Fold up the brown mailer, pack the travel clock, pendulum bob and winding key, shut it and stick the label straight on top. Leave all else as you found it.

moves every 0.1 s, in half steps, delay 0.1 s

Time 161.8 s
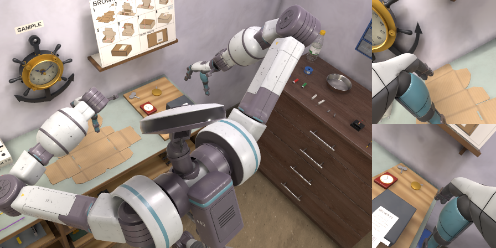C548 R550801589500600501431499572119t521486652i530630654m506630655e618662515 L426806520500600500570500428119t522514652i530370654m506370654e384780405

hold
B495500495
B483500483
B471501471
B468501469
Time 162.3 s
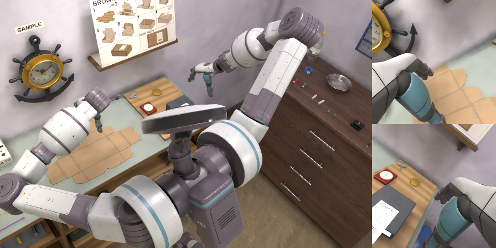C548 R558802587501600500433500574119t521486652i530630654m506630655e622662511 L431807521501600500567499426119t522514652i530370654m506370654e386780407

B477500478
hold
hold
hold
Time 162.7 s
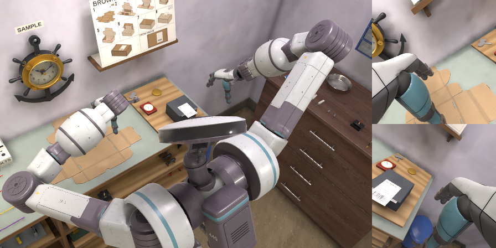C548 R576800578499600501437498578119t521486652i530630654m506630655e637662498 L447804519500600501563501422119t522514652i530370654m506370654e394780410

hold
hold
hold
hold
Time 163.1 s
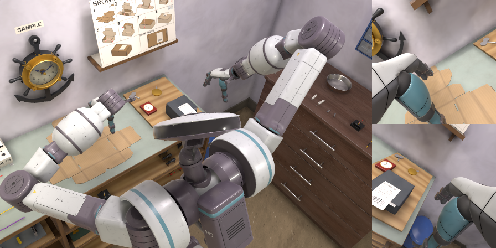C548 R574801579500600501437499577119t521486652i530630654m506630655e635662500 L444805520500600500563500423119t522514652i530370654m506370654e393780410

hold
hold
hold
L502498498
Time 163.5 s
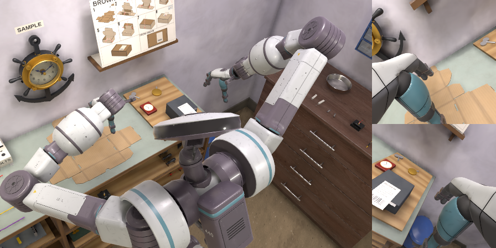C548 R574801580500600500437500577119t521486652i530630654m506630655e635662500 L444806521501600500563500423119t522514652i530370654m506370654e394780410

R502500498 L502500498
Re506500506 Le502496496
Re509500511 Le502492494
R500502502e511498515 L498502502e502486494
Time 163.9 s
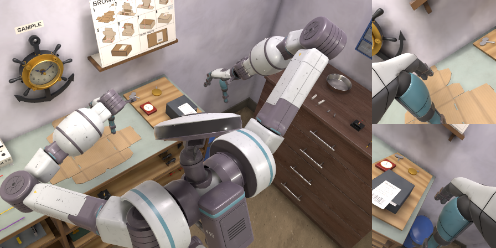C548 R574801579500600501437499577119t521486652i530630654m506630655e636662500 L444806520500600500563500423119t522514652i530370654m506370654e394780410

Re513500517 Le503486492
R500504498e515498519 Le505482490
Re517496521 Le507480488
Re521498523 Le507476486
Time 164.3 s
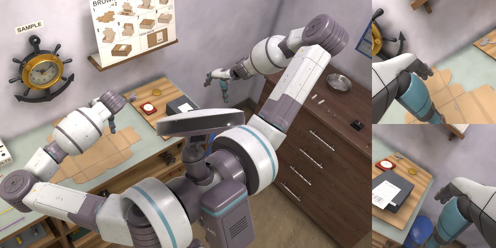C548 R574801579500600501437499577119t521486652i530630654m506630655e638661503 L444806520500600500563500423119t522514652i530370654m506370654e394777408

Re521498523 L500504500e507472486
Re521498523 Le509472487
Re521498523 Le509470487
Re521500523 Le509468487
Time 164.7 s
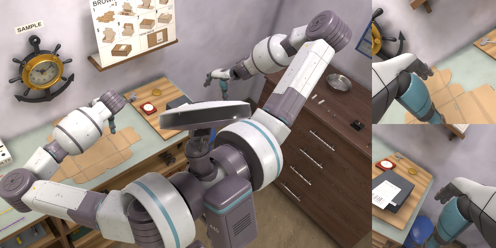C548 R574801580500600500437499578119t521486652i530630654m506630655e643660508 L444806520500600500563500423119t522514652i530370654m506370654e396771406

Re521500521 Le511468487
Re519500521 Le513468487
Re519500519 Le513464487
Re517502517 Le513462487
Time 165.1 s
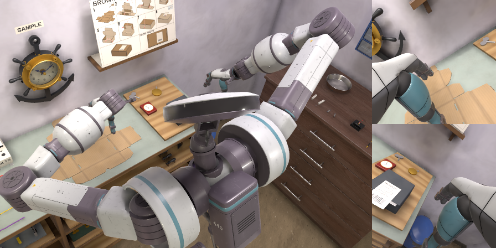C548 R574801580500600500437500578119t521486652i530630654m506630655e646660512 L444806520500600500563500423119t522514652i530370654m506370654e398764403

Re515502515 L500500500e513466489
R500498500e513500511 Le513472489
Re510500507 L500498500e511476491
Re508500505 Le508482495
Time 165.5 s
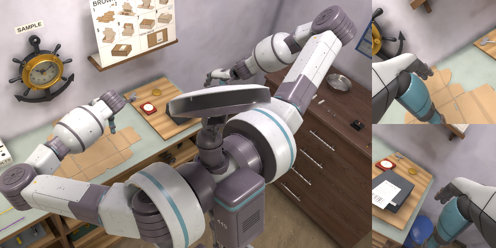C548 R574801580500600500437500578119t521486652i530630654m506630655e649660516 L444806520500600500563500423119t522514652i530370654m506370654e401757400

R500498500 L500498500
hold
hold
hold
